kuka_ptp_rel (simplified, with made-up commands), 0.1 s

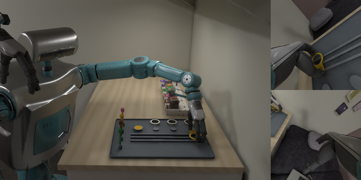R joints 170 59 -79 100 106 -115 45, 445 -314 360, 0 0 -100, 100 0 0, 96, tips 15 -12 123, 21 106 124, 4 106 125. L joints 125 30 -107 50 126 -56 -38, 767 211 32, 1 -1 -100, -65 76 -1, 71, tips 15 -4 124, 24 -90 125, 6 -90 125. Torso joints 55. Base. Camera 984 -693 566, -45 82 -36, 88 48 0

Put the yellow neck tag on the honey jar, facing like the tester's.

R: PTP_REL {A1 -0.03, A2 0.08, A3 0.00, A4 0.04, A5 -0.01, A6 0.02, A7 -0.03}
L: PTP_REL {A1 2.75, A2 0.85, A3 -2.58, A4 0.83, A5 2.47, A6 -0.69, A7 -0.41}
L: GRIP(56.7)
